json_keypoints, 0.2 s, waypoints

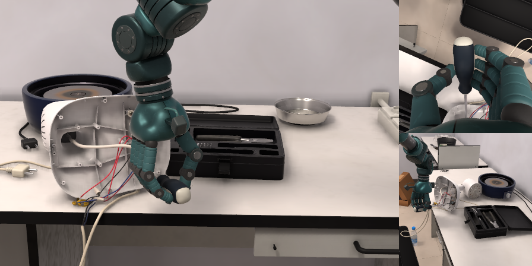R 376 441 91, -8 -18 -98, -41 90 -13, 24, tips 0 -24 145, 35 19 146, 12 20 146, -12 18 146, -35 15 146. Camera -571 403 510, 94 -1 -33, 0 -100 2
{"arm": {"points": [385.7, 462.2, 208.3, 385.1, 420.9, 93.5, 366.9, 460.6, 87.7], "thumb": [0.0, -23.5, 144.6], "index": [34.5, 18.8, 146.3], "middle": [11.5, 19.6, 145.6], "ring": [-11.5, 17.8, 146.1], "little": [-34.5, 15.4, 146.2]}}

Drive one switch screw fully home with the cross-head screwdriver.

{"arm": {"points": [376.4, 480.0, 203.3, 381.0, 429.4, 93.6, 368.7, 454.6, 85.4], "thumb": [0.0, 4.0, 133.3], "index": [34.5, 7.7, 142.9], "middle": [11.5, 5.2, 140.0], "ring": [-11.5, 6.7, 142.1], "little": [-34.5, 5.5, 142.4]}}
